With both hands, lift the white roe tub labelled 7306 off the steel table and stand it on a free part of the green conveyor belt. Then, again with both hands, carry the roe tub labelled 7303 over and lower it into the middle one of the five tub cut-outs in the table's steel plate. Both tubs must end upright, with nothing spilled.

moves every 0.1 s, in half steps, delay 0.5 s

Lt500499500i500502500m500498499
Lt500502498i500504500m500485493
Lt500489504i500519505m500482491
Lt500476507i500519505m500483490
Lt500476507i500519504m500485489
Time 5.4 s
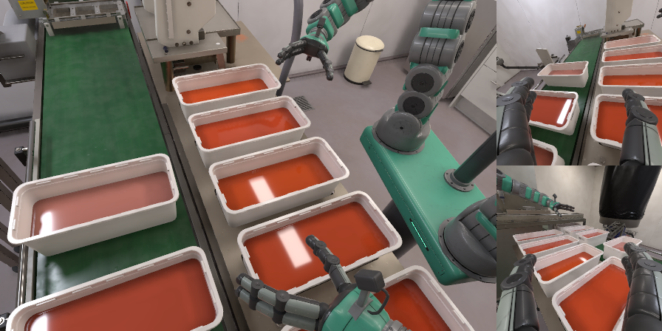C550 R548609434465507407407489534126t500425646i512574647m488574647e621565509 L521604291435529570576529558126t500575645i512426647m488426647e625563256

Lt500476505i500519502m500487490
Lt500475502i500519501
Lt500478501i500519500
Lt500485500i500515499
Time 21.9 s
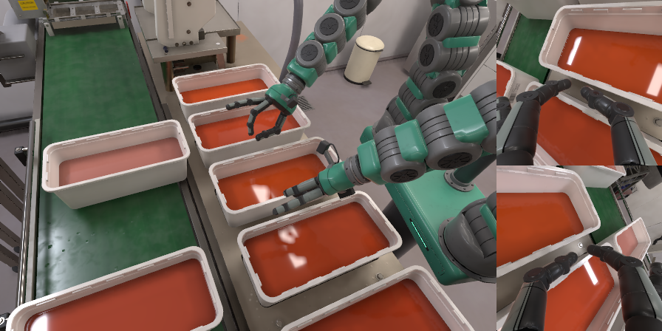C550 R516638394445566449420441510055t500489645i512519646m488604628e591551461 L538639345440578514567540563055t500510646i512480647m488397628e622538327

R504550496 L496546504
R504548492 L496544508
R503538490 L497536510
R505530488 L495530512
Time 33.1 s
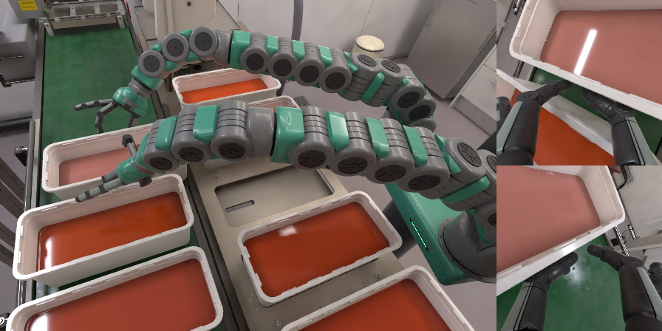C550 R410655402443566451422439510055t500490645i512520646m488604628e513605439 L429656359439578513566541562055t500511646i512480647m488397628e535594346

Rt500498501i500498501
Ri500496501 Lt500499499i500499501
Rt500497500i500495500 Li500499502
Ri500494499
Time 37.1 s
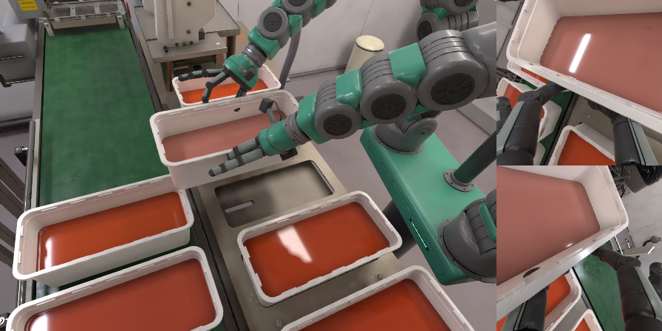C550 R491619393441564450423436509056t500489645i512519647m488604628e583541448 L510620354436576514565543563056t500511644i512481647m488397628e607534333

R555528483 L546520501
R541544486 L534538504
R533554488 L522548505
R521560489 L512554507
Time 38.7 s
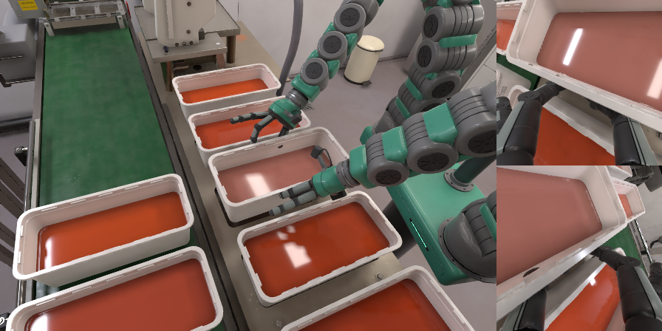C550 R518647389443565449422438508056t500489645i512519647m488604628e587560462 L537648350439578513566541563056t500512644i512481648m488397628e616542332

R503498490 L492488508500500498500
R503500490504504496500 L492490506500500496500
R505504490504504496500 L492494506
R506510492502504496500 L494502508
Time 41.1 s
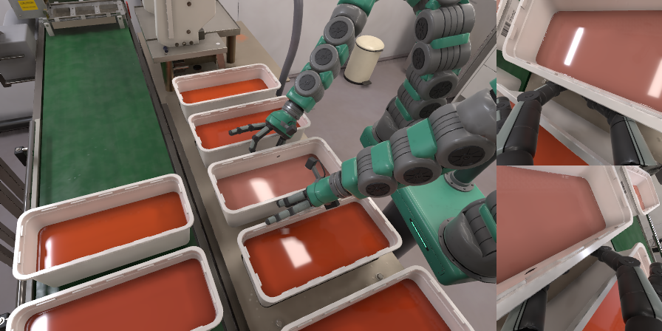C550 R518657390445567450420441509055t500488646i512517646m488604628e582567464 L537657349440579514567540562051t500509645i512484646m488397628e610547332

hold
R498494504 L502494496
R497484510 L505486488
R495468514 L505468486
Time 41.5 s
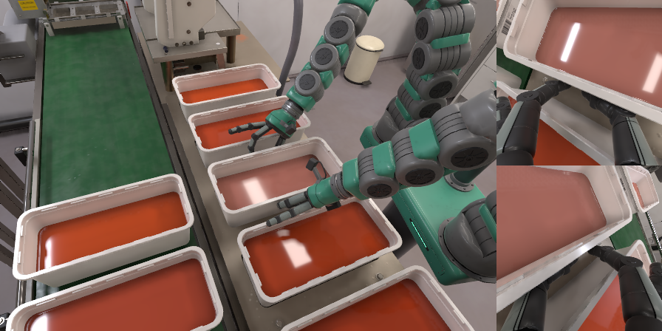C550 R518657391444567451420441510055t500490645i512520646m488604628e582567464 L537656348441579514567539562056t500512646i512480647m488397628e610547331

R495452512 L505452488
R494440508 L504442492
R494436506 L500438494
R492442504 L498440492
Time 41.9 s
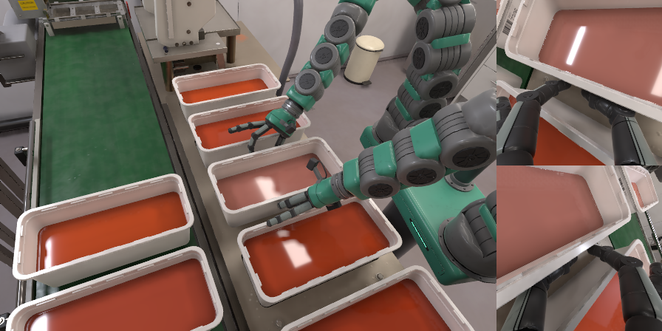C550 R518655392444567451420441510056t500489646i512520646m488604628e583565464 L538655347441579514567540562056t500511646i512480647m488397628e612546329

R490450507 L495448488
R485452513 L497454480
R475450517 L494452472
R473450518 L494452470
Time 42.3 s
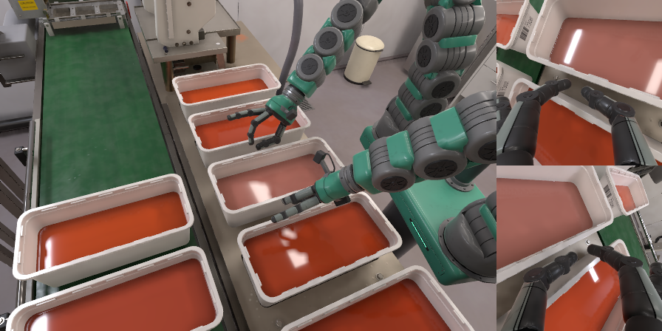C550 R517643394444567451420441510056t500489646i512520646m488604628e590553459 L539643345441579514567540562056t500511646i512480647m488397628e620539327

R479456515 L494454472
R483468513 L499466480
R488480509 L497480486
R494490502 L498490494
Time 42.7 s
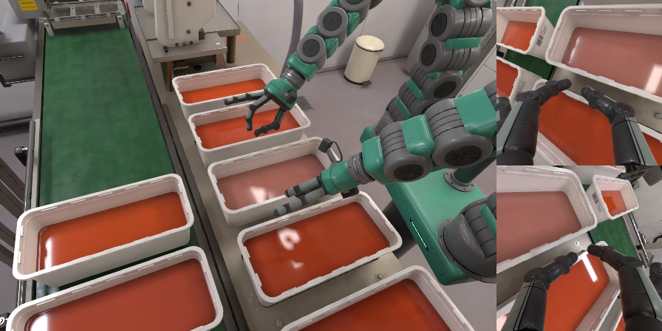C550 R513632396444567451420441510056t500489646i512520646m488604628e594545456 L538632341441580514568539562056t500511646i512480647m488397628e626535322

hold
hold
hold
hold
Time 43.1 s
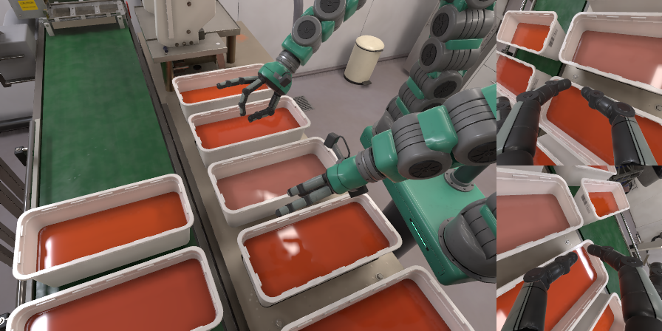C550 R509624399444567451420441510056t500489646i512520646m488604628e595540454 L537624336441579514567539562056t500511646i512480647m488397628e629532318

hold
hold
hold
hold
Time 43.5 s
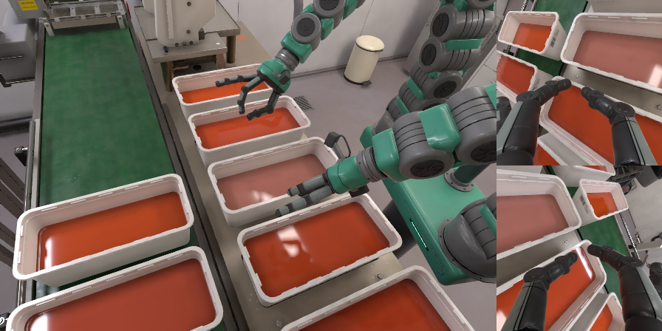C550 R509624399444567451420441510056t500489646i512520646m488604628e595540454 L537624336441579514567539562056t500511646i512480647m488397628e629532318

hold
hold
hold
hold
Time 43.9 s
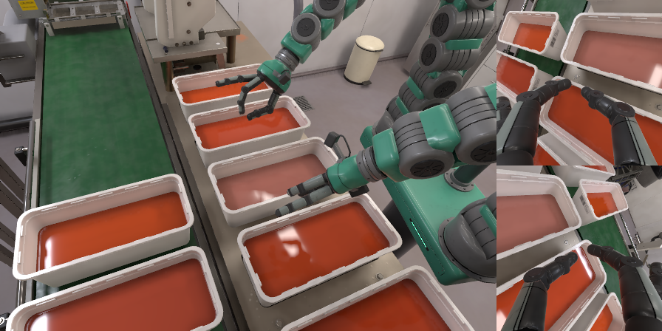C550 R509624399444567451420441510056t500489646i512520646m488604628e595540454 L537624336441579514567539562056t500511646i512480647m488397628e629532318

hold
hold
hold
hold
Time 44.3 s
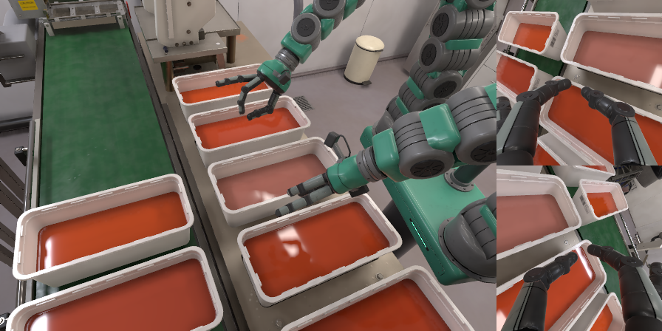C550 R509624399444567451420441510056t500489646i512520646m488604628e595540454 L537624336441579514567539562056t500511646i512480647m488397628e629532318

hold
hold
hold
hold
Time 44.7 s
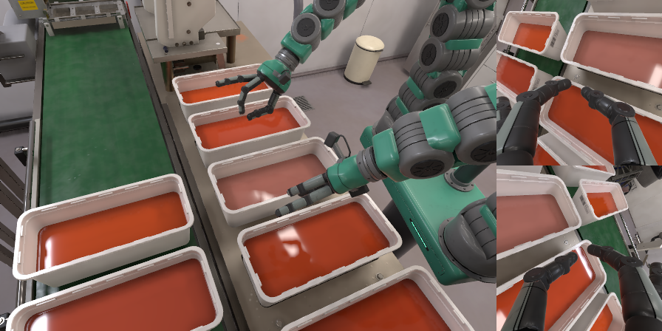C550 R509624399444567451420441510056t500489646i512520646m488604628e595540454 L537624336441579514567539562056t500511646i512480647m488397628e629532318

done
